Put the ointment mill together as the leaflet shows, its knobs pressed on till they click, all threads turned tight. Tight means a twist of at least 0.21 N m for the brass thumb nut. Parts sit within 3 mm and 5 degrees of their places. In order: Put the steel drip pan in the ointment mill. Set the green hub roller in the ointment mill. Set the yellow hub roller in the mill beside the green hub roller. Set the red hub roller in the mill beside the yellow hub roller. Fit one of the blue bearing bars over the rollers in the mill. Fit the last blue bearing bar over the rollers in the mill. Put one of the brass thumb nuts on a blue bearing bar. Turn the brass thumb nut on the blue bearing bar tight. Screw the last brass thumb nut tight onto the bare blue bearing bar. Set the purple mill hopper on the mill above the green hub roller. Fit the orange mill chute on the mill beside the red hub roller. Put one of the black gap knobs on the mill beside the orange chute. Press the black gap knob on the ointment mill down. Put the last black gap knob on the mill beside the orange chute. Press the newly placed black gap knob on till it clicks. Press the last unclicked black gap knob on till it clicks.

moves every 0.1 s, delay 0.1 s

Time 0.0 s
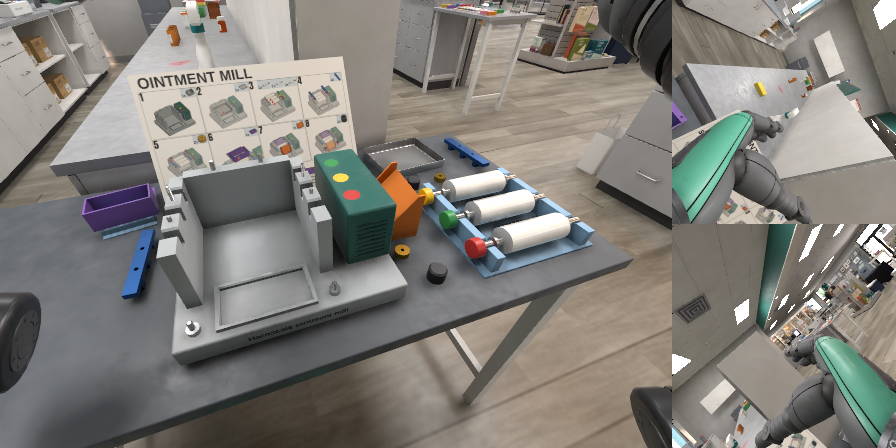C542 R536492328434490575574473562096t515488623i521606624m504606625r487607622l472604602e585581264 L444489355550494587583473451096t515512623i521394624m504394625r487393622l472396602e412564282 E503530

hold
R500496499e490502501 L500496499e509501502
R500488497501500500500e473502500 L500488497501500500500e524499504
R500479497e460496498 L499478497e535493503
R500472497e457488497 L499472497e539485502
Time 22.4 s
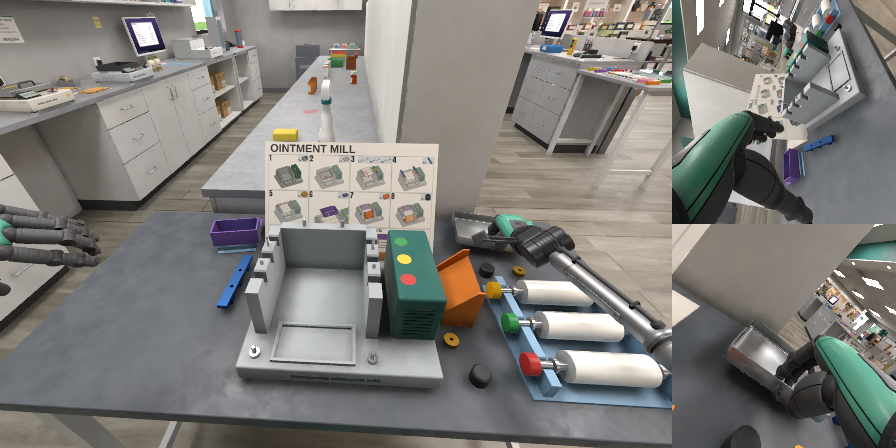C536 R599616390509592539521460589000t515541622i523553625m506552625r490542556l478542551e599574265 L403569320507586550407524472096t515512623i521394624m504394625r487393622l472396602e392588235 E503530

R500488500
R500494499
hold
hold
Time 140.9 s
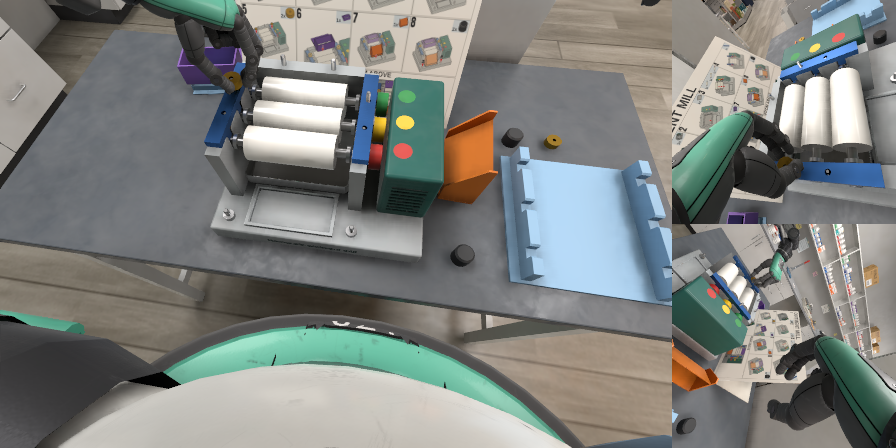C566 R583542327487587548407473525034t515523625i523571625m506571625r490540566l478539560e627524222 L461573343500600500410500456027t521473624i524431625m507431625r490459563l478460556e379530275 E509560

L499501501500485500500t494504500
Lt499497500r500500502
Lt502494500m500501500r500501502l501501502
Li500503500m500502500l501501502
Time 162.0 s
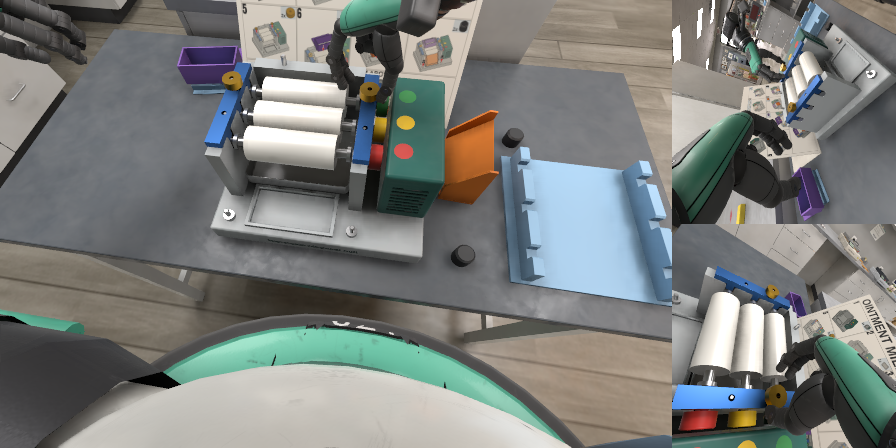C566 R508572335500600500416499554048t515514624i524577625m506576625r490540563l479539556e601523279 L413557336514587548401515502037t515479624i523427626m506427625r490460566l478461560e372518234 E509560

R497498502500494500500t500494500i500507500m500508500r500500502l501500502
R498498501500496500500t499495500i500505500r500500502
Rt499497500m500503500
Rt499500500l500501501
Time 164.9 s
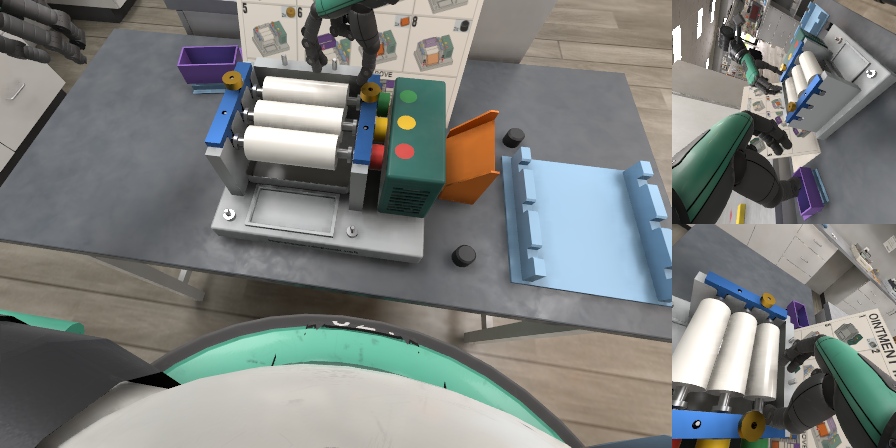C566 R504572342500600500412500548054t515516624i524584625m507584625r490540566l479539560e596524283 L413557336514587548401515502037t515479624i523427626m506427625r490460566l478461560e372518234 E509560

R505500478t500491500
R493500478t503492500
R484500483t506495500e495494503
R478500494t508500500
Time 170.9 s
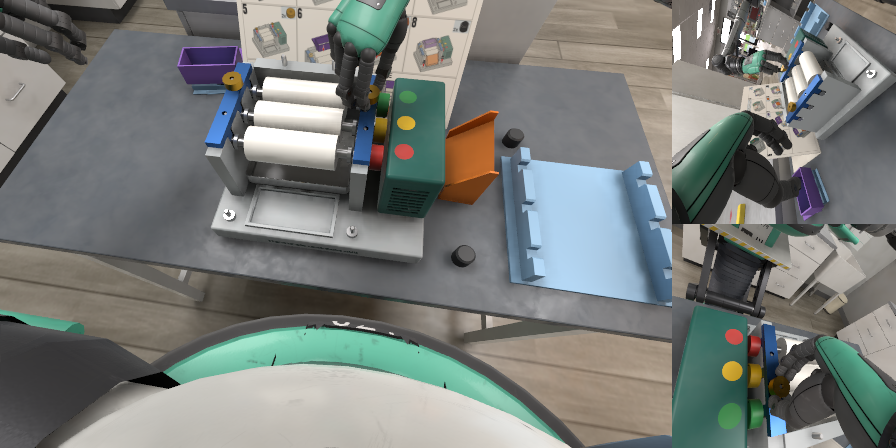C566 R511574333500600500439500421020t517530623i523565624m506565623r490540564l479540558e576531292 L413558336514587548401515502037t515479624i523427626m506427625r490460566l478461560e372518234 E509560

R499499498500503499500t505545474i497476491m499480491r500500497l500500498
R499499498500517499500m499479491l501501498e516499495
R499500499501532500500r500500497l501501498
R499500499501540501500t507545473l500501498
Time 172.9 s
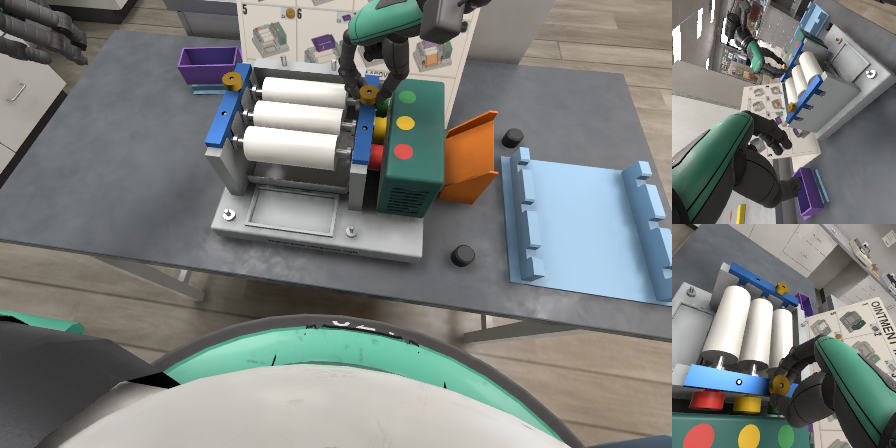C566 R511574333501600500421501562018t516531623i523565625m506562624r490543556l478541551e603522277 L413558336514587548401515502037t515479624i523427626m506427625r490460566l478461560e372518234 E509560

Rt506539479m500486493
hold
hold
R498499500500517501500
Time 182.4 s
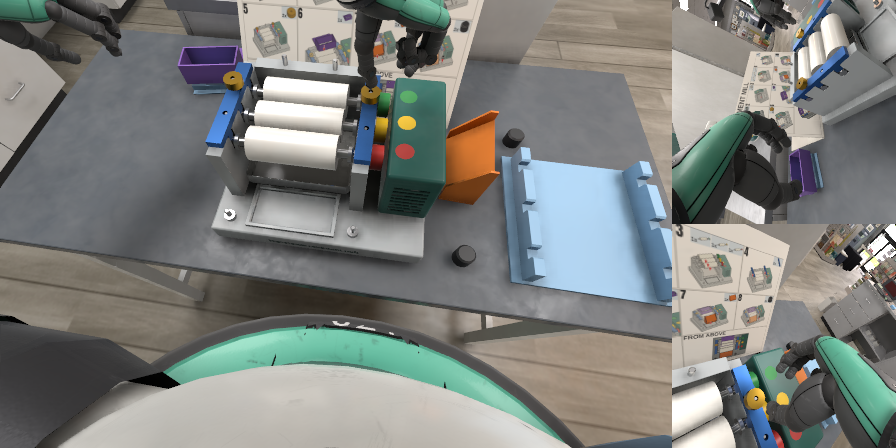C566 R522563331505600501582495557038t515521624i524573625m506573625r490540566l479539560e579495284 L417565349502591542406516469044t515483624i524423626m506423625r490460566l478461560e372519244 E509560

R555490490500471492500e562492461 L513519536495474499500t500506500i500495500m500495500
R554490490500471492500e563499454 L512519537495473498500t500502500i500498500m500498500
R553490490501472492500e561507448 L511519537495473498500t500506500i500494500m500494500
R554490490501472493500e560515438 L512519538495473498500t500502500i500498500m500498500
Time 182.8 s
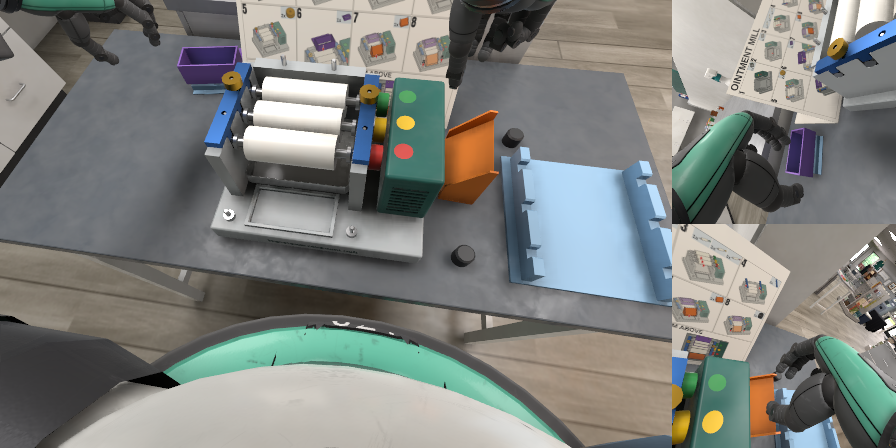C566 R544559327514599506551488585038t515521624i524573625m506573625r490540566l479539560e604494266 L421573363490594533424514436053t515487624i524419626m506419625r490460566l478461560e374525258 E509560

R555491490500472493500 L512519538495473498500t500506500i500494500m500494500
R555491489500472492500 L512518538495473498500t501502500i500498500m500498500
R555490488501472492500 L511518538495473499500t501506500i500494500m500494500
R554490486501471493500 L511519539495474499500t500502500i500498500m500498500
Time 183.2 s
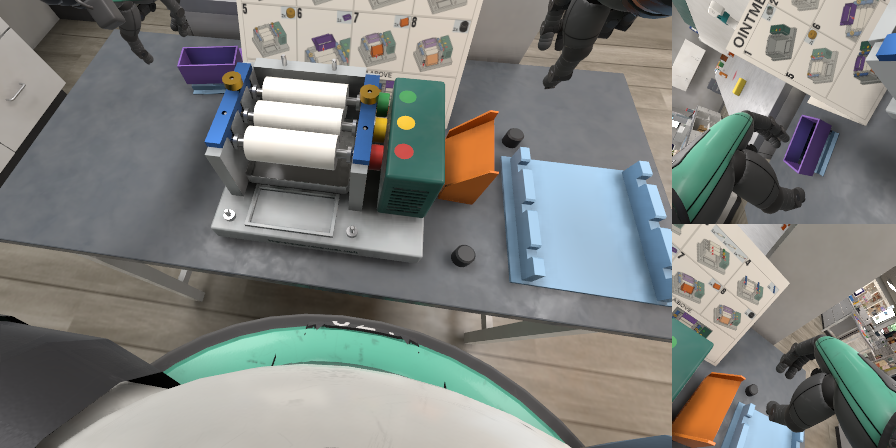C566 R566555323520597514513483598038t515521624i524573625m506573625r490540566l479539560e624509236 L426581377484597520453510412063t515492624i524414626m506414625r490460566l478461560e381536275 E509560

R552491482501471493500 L510520538495474498500t500506500i500494500m500494500
R551491477501471492500 L510519538495474498500t500503500i500498500m500498500
R549491472501472492500e491559442 L509517534495476499500t500506500i500495500m500495500e538511538
R548490468501472492500e485552454 L508514528496481499500
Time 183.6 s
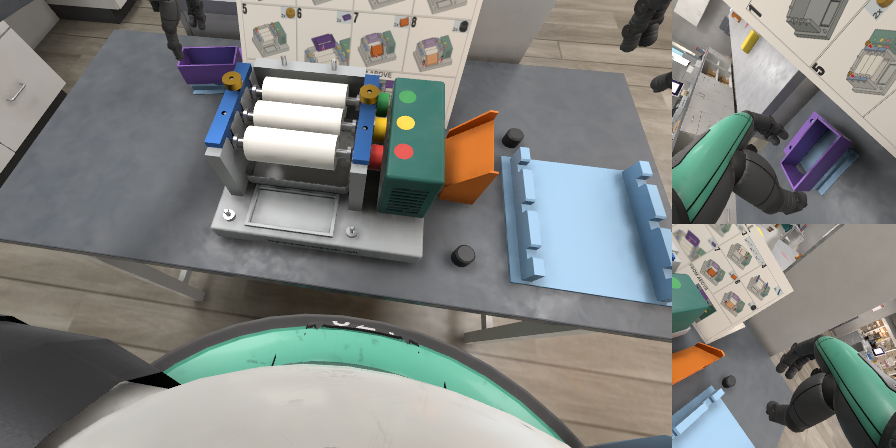C566 R587551316521595524471483594038t515521624i524573625m506573625r490540566l479539560e625533208 L430590392482598505487503401073t515497624i524409626m506409625r490460566l478461560e396543292 E509560

R547491466500471492500e484543465 L504508516498488500500m500497500
R547491464500471492500e485531477
R547491464500471492500e489521487 L500500501
R547490465500471492500e495510496
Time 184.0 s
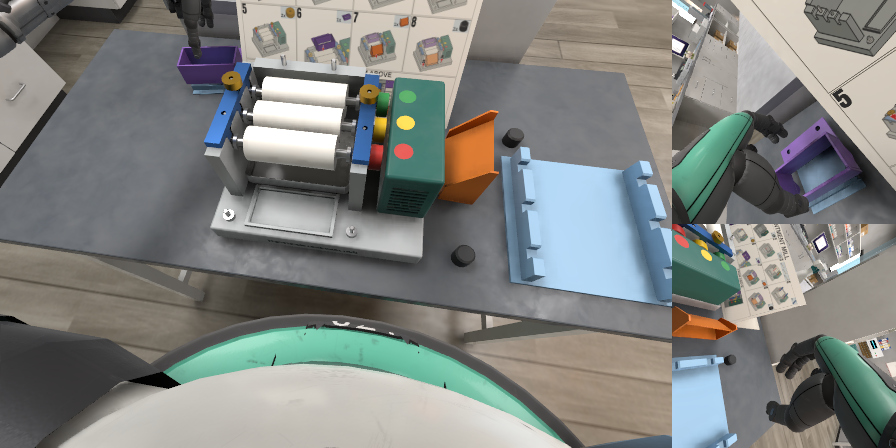C566 R606547302519592534435486575038t515521624i524573625m506573625r490540566l479539560e619548197 L432593397482598500501500400080t515501624i524406626m506406625r490460566l478461560e401544296 E509560

R547491466499471492500e500503501
R545492467499472493500e504492504 L500500500
R539492471499476493500e505486502
R530494477499481494500
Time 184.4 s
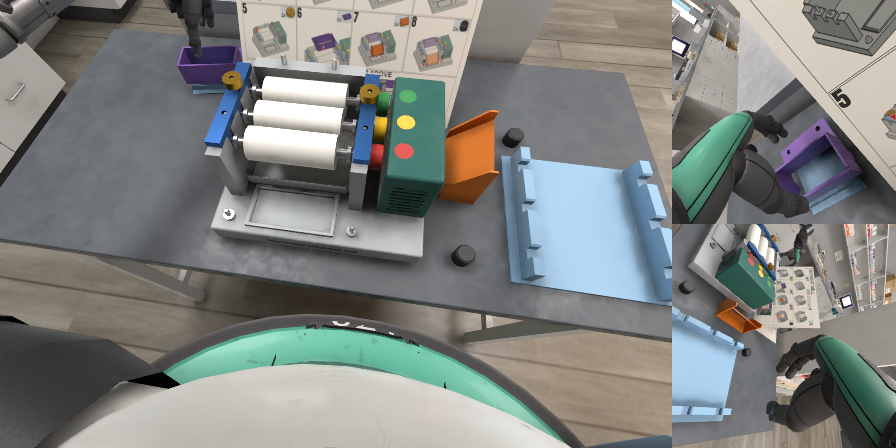C566 R624543289513590542410492544038t515521624i524573625m506573625r490540566l479539560e619547197 L432593397482598500501500400080t515501624i524406626m506406625r490460566l478461560e401544296 E509560

R517496487499489496500
R506498495
hold
hold
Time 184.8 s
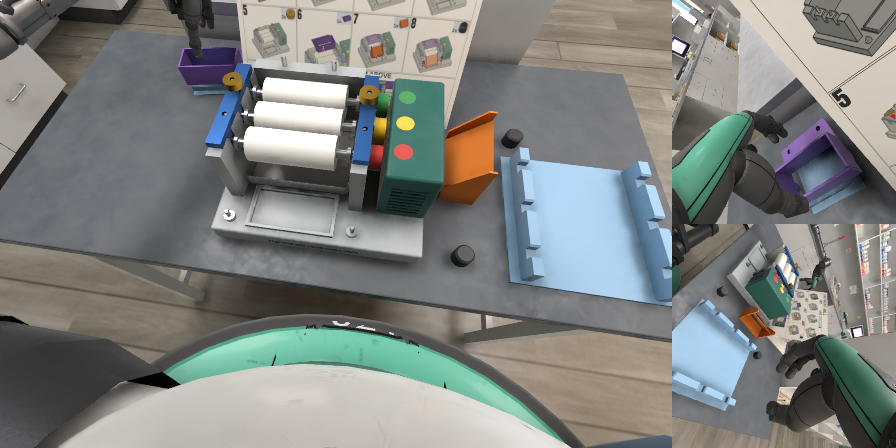C566 R630542284511589544405496531038t515521624i524573625m506573625r490540566l479539560e620546198 L432593397482598500501500400080t515501624i524406626m506406625r490460566l478461560e401544297 E509560

R500500500499500500500 L500507496
L500515493500500499500
L499522494
L499522497
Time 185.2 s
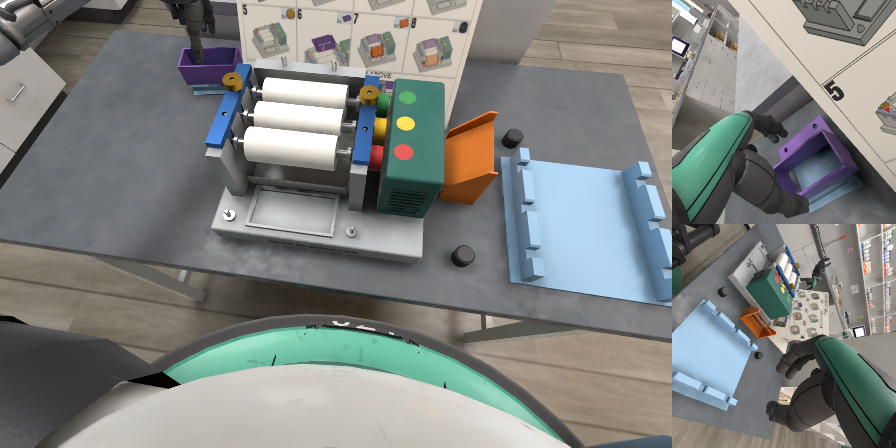C566 R630542284511590543405497532038t515521624i524573625m506573625r490540566l479539560e620545198 L432598396483599500501500400080t515501624i524406626m506406625r490460566l478461560e400546295 E509560

L499520499
L499515500
L500509500
hold
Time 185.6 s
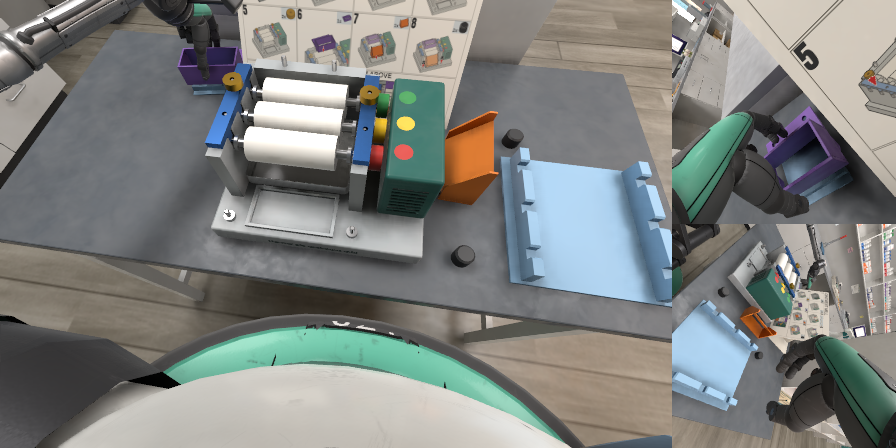C566 R630542284511590543405497532038t515521624i524573625m506573625r490540566l479539560e620545198 L431604395483599500501500400080t515501624i524406626m506406625r490460566l478461560e401548295 E509560

hold
Lt500497500i500501500m500503500
Lt500495500i500503500m500505500
Lt500495500m500505500
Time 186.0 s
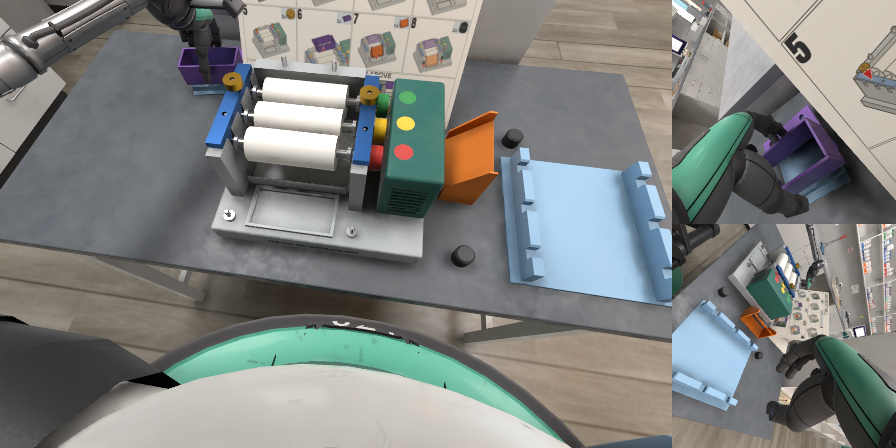C566 R630542284511590543405497532038t515521624i524573625m506573625r490540566l479539560e620545198 L432605395483599500501500400076t515499624i524407626m506408625r490460566l478461560e401548295 E509560

Lt500495500i500503500m500505500
Lt500495500i500503500m500505500
Lt500495500i500503500m500505500
Lt500496500i500503500m500505500
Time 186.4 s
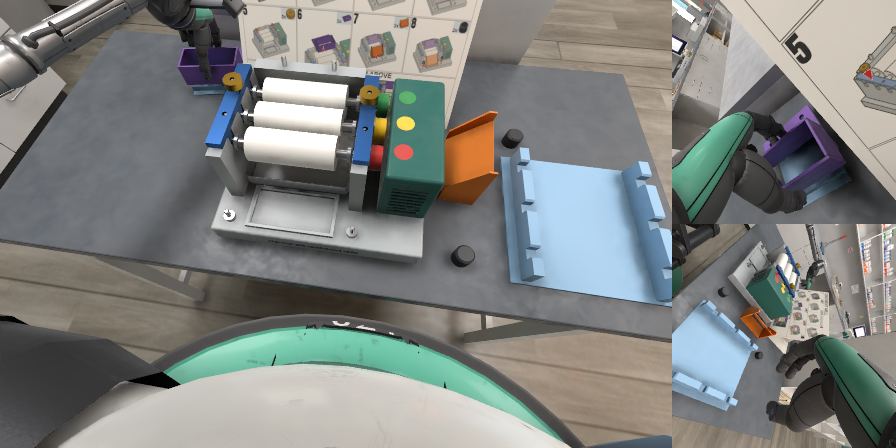C566 R630542284511590543405497532038t515521624i524573625m506573625r490540566l479539560e620545198 L432605395483599500501500400065t515493624i524411626m506415625r490460566l478461560e401548295 E509560

Lt500496500i500503500m500505500
Lt500496500i500503500m500505500
Lt500501500i500503500m500501500
Lt500501500i500504500
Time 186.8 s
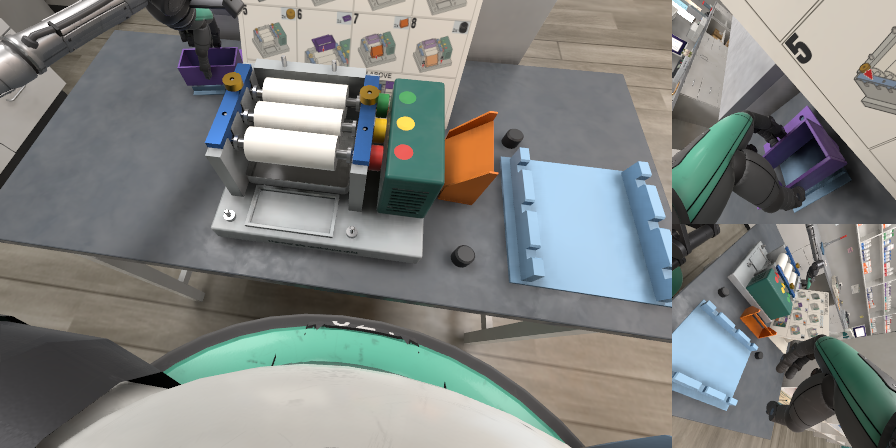C566 R630542284511590543405497532038t515521624i524573625m506573625r490540566l479539560e620545198 L432605395483599500501500400059t515491624i524415626m506418626r490460566l478461560e401548295 E509560

Lm500499500
Li500504500
Li500504500
Li500504500
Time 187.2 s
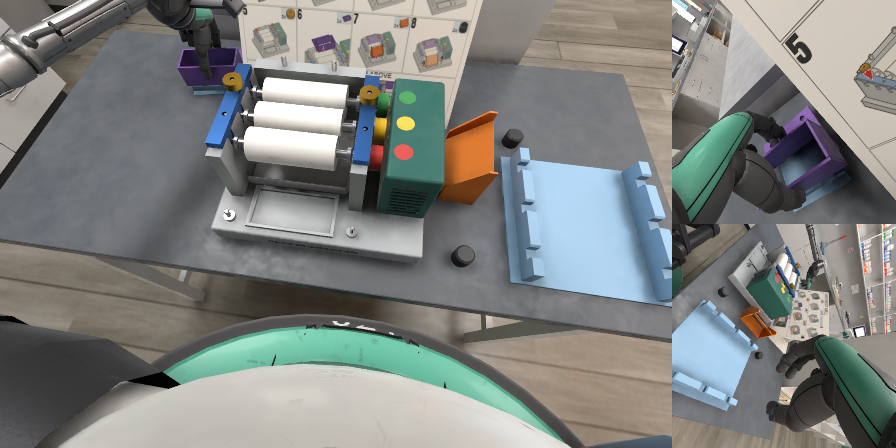C566 R630542284511590543405497532038t515521624i524573625m506573625r490540566l479539560e620545198 L432605395483599500501500400059t515492624i524419626m506417626r490460566l478461560e401548295 E509560

Lt500491500i500502499m500504499r500500499l501500499
Lt501482499i499505499m500508498r500500497l501500497
Lt501476497i499509499m500511498
Li499511499r500500497l501500497
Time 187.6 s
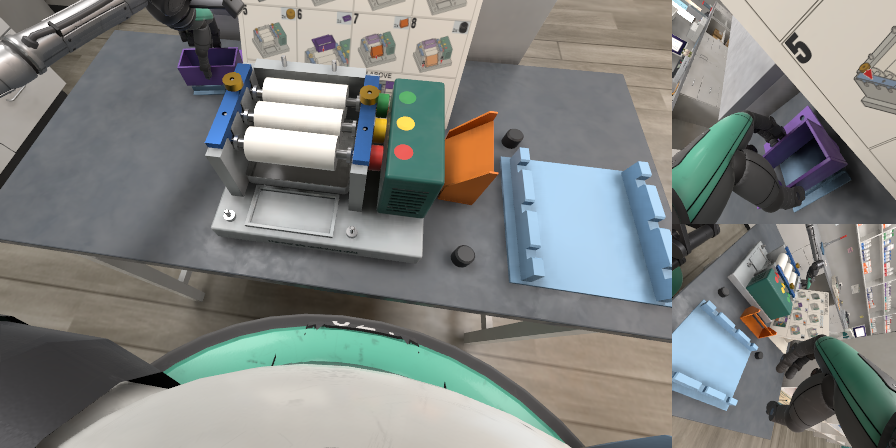C566 R630542284511590543405497532038t515521624i524573625m506573625r490540566l479539560e620545198 L432605395483599500501500400055t515489624i523419625m506419625r490460563l479461557e401548295 E509560

Lt501478497i499513499m500512498r500500497l501500497
hold
Lr500500497l500500498
Lr500499497l500500498
L499497500
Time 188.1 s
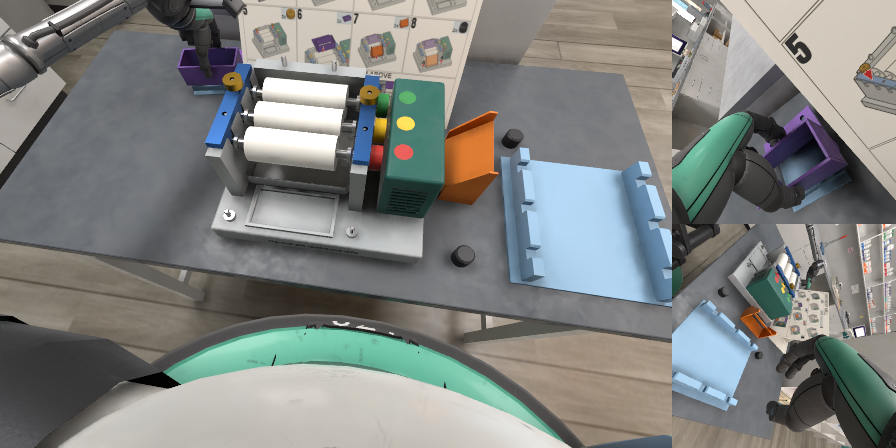C566 R630542284511590543405497532038t515521624i524573625m506573625r490540566l479539560e620545198 L432605395483599500501500400055t515489625i523419626m507419625r490460559l479461554e401548295 E509560

L499485500r500499498l500499498
L500471500
L500457500
L500449499r500499499l500499499
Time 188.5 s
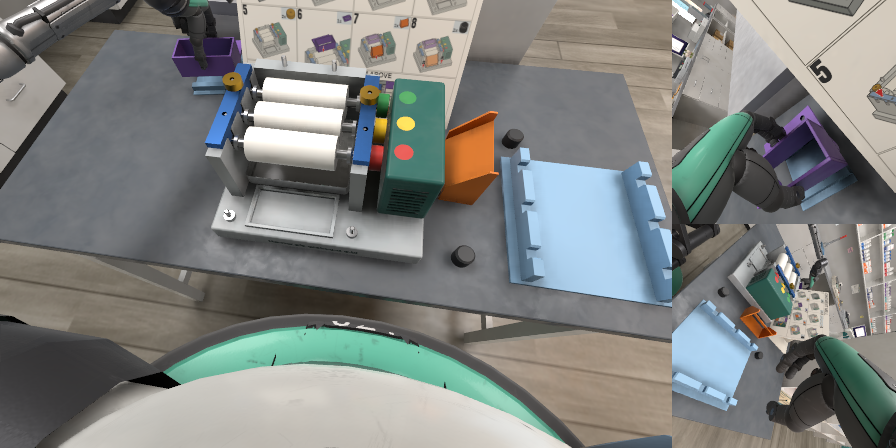C566 R630542284511590543405497532038t515521624i524573625m506573625r490540566l479539560e620545198 L431595395483599500501500400055t515489625i524419626m507419625r490459558l479460552e400545295 E509560

L502443498e496480503
L504442496
L508442492500501500500r499499499l500499499
L511442489
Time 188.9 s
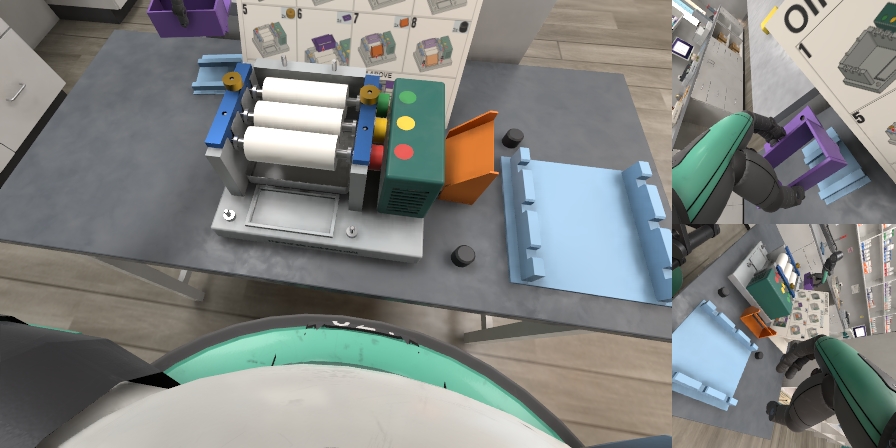C566 R630542284511590543405497532038t515521624i524573625m506573625r490540566l479539560e620545198 L433572394483599500500500400055t515489625i524419626m507419625r490458557l478459551e398538296 E509560

L513442487500502500500
L514442486
L516444483499502501500e505480506
L520450480e505481505
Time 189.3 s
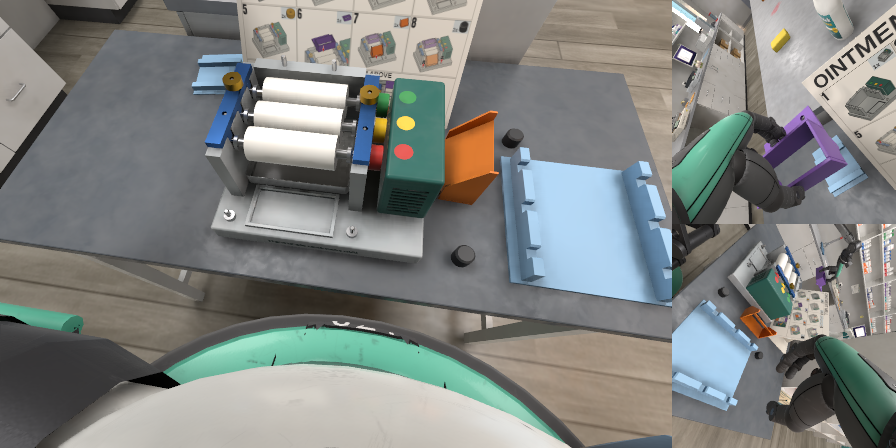C566 R630542284511590543405497532038t515521624i524573625m506573625r490540566l479539560e620545198 L439548388483599500498500400055t515489625i524419626m507419625r490458556l478458551e400531298 E509560

L528470471500503500500e501489502
L536492464500503500500e497499498
L539511460499504500500
L540519460499504500500
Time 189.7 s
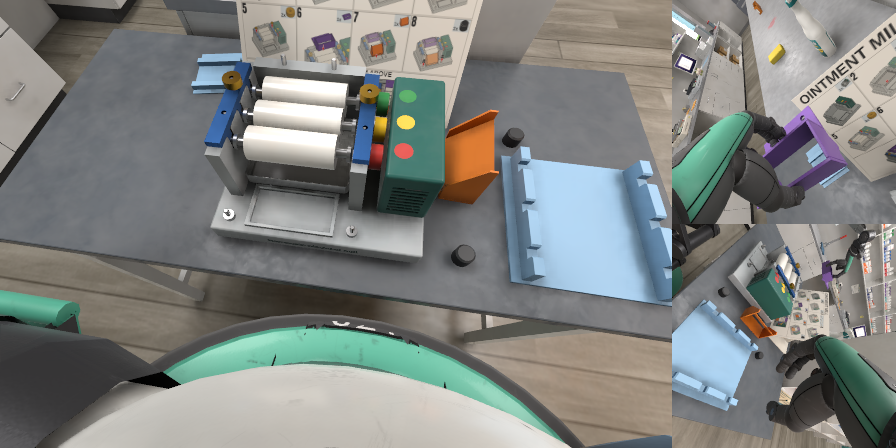C566 R630542284511590543405497532038t515521624i524573625m506573625r490540566l479539560e620545198 L452542374483599502494501400055t515489625i524419626m507419625r490458556l478458551e399528298 E509560

L540524460499503500500
L540524460499503500500
L540524460499504499500
L540524460499504499500
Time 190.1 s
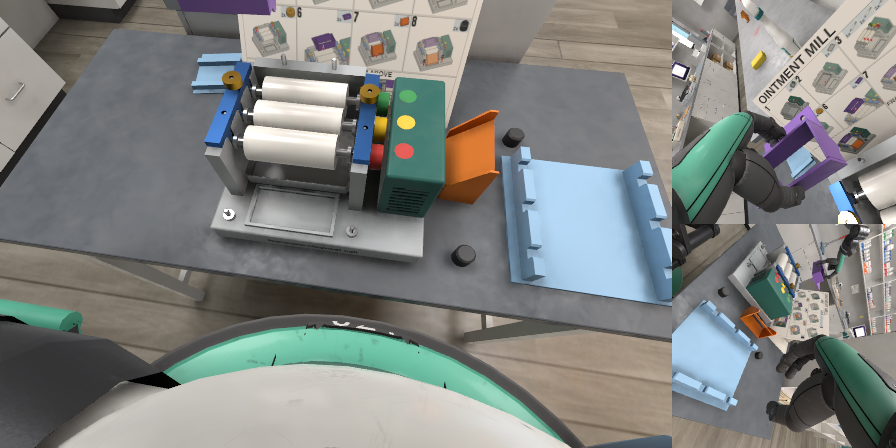C566 R630542284511590543405497532038t515521624i524573625m506573625r490540566l479539560e620545198 L468551358483599502489500401055t515489625i524419626m507419625r490458556l478458551e400533298 E509560

L539524461500504500500
L537523463500503500500
L530520469499503500500e514507508
L522515478
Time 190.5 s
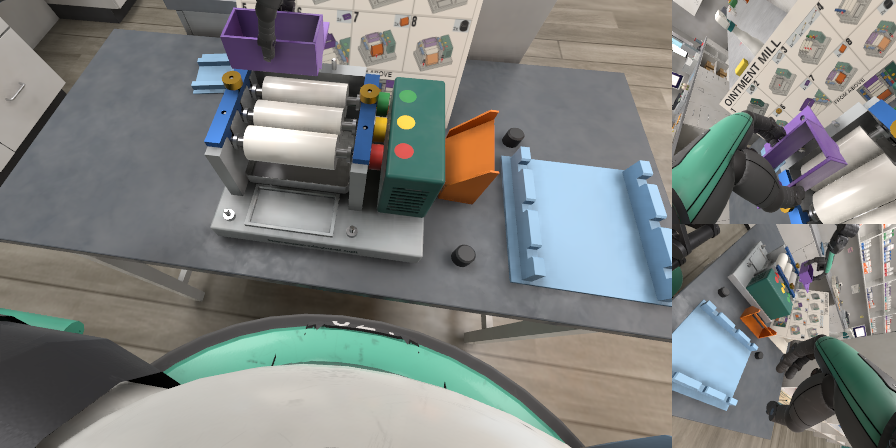C566 R630542284511590543405497532038t515521624i524573625m506573625r490540566l479539560e620545198 L483561343483599503484500401055t515489625i524419626m507419625r490458556l478458551e406537302 E509560

L512509488
Lt502477497i499511499m499511498r500499500
hold
hold
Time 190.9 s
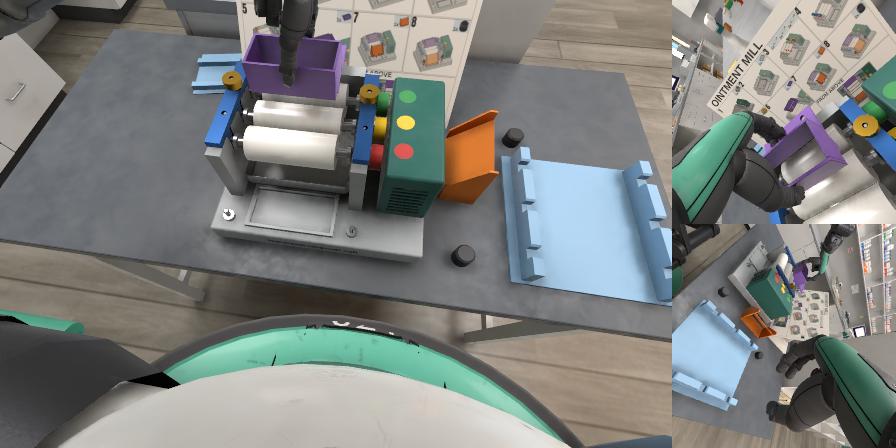C566 R630542284511590543405497532038t515521624i524573625m506573625r490540566l479539560e620545198 L486563340483599502484500401055t515489625i523419626m506419625r490457556l478458551e408538303 E509560

hold
L501501498501501499500
L502503497
hold
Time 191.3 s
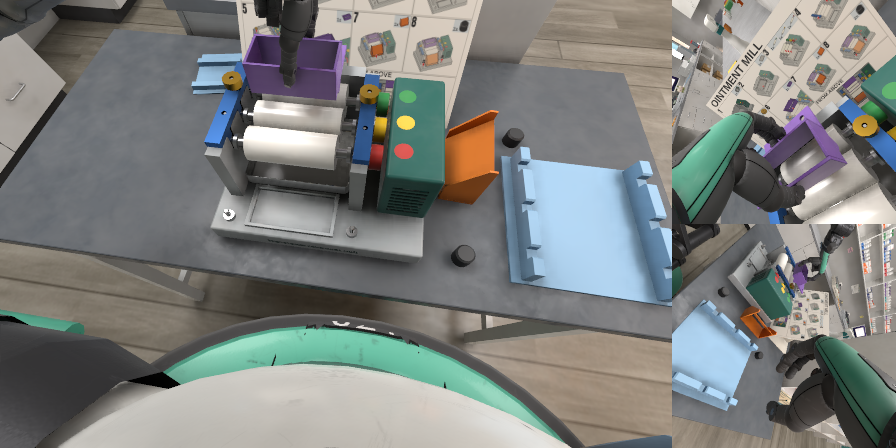C566 R630542284511590543405497532038t515521624i524573625m506573625r490540566l479539560e620545198 L486564340484599503483501401055t516489625i523419626m506419625r490457556l478458551e407539302 E509560

L501501499
L500502499
L500505499
L500506500
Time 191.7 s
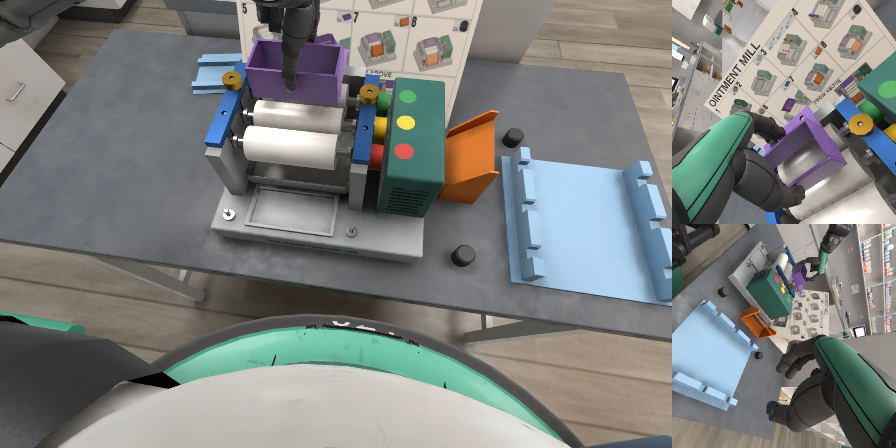C566 R630542284511590543405497532038t515521624i524573625m506573625r490540566l479539560e620545198 L487565339484599503483500401055t516489625i523419626m506419625r490457556l478458551e407539302 E509560

L500506500
hold
hold
hold
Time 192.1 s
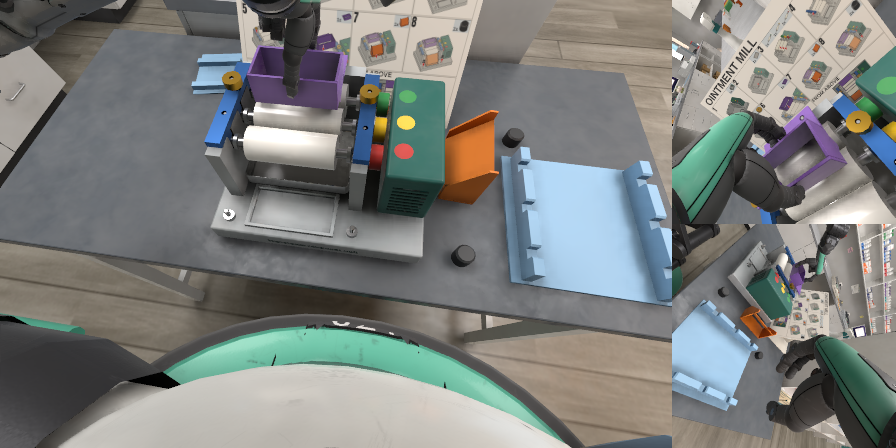C566 R630542284511590543405497532038t515521624i524573625m506573625r490540566l479539560e620545198 L487567339484599503483501401055t516489625i523419626m506419625r490457556l478458551e407540302 E509560

L500505500
L500510500t501483498i500509499m500509498
L500508500t500494500i500503500m500503500
Lt500501500i500499500m500499500
Lt500501500i500498500m500498500
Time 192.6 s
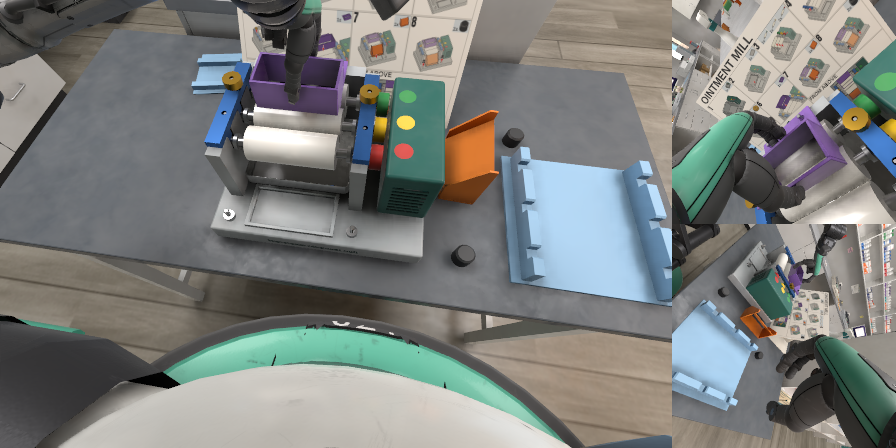C566 R630542284511590543405497532038t515521624i524573625m506573625r490540566l479539560e620545198 L487570339484599503483501402056t515490625i524419626m506419626r490457556l478458551e407541301 E509560

Li500499500m500499500
Lt500501500i500499500m500499500
Lt500503500i500497500m500497500
Lt500503500
Lt500503500i500497500m500496500r500501502l500501501
L500499500t500502500i500496500m500496500r500503503l500502504
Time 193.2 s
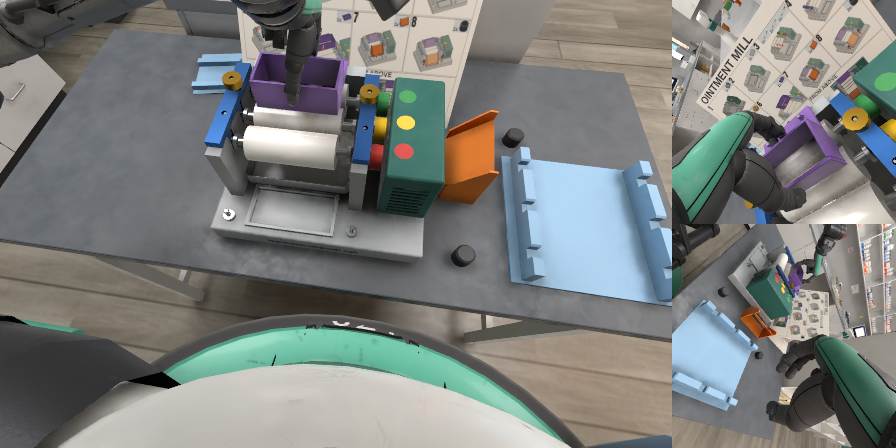C566 R630542284511590543405497532038t515521624i524573625m506573625r490540566l479539560e620545198 L487570339484599503483501402064t515494625i524415626m506415625r490457556l478458551e407541301 E509560

Lr500502506l501503504
Lr500500504l501501505
Lt500503500i500497500m500497500r500500503
L499499500r500500502l501500503
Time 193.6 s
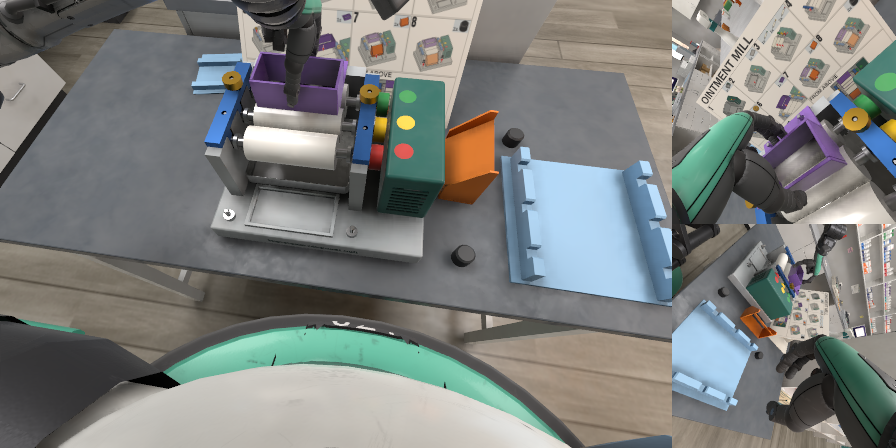C566 R630542284511590543405497532038t515521624i524573625m506573625r490540566l479539560e620545198 L487570339484599503483501401069t515495625i524411626m506411625r490459562l478461556e407541301 E509560

Lr500500502l501501502
L500499500r500500502l500500502
Lr500500502
Lr500500502l500500501
hold
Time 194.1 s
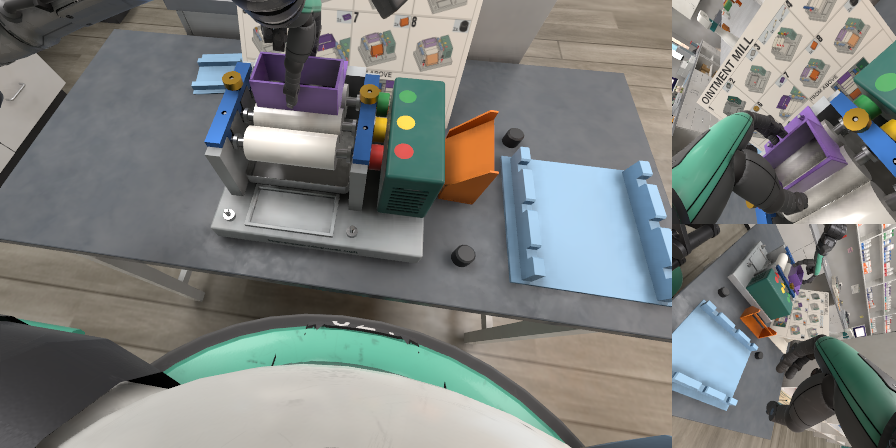C566 R630542284511590543405497532038t515521624i524573625m506573625r490540566l479539560e620545198 L487569339484599503483501401074t515498625i524409626m506409625r490459565l478461559e407541301 E509560

L500498500
L501487500
L501476500
L501470499
L501472499
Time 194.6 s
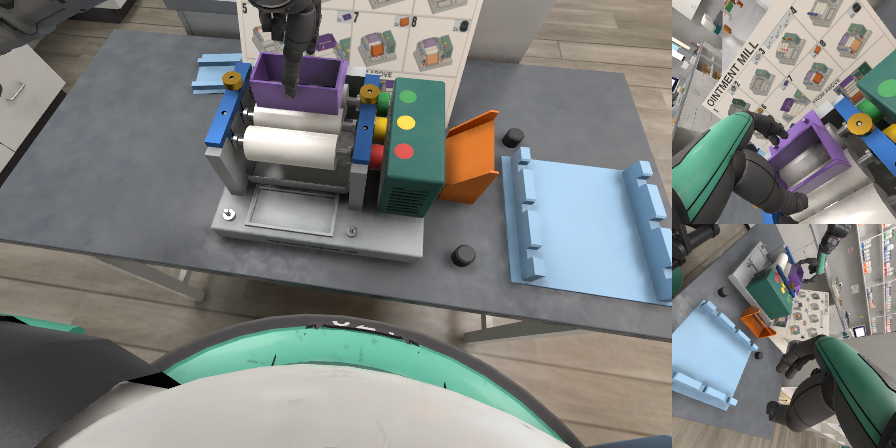C566 R630542284511590543405497532038t515521624i524573625m506573625r490540566l479539560e620545198 L487563339484599503483501402074t515498625i524409626m506409625r490459566l478461559e408538303 E509560

L500482499
L500493500
hold
hold
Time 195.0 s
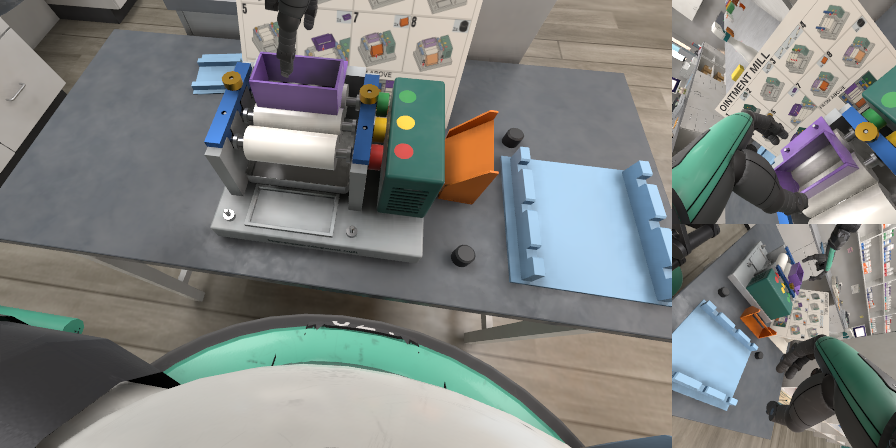C566 R630542284511590543405497532038t515521624i524573625m506573625r490540566l479539560e620545198 L487557339484599503483500401074t515498625i524409626m506409625r490459566l478461559e410537304 E509560

B500500499
B500500492
B500501478
B500501461
B500501447
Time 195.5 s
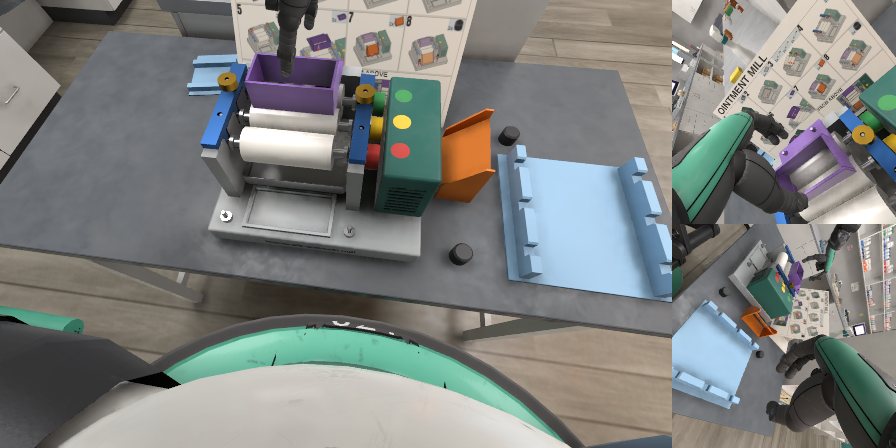C566 R630542284511590543405497532038t515521624i524573625m506573625r490540566l479539560e620545196 L487557339484599503483500401074t515498625i524409626m506409625r490459566l478461559e411537305 E509560

B500501436
B501502429
L500499500 B501502425
B500502427
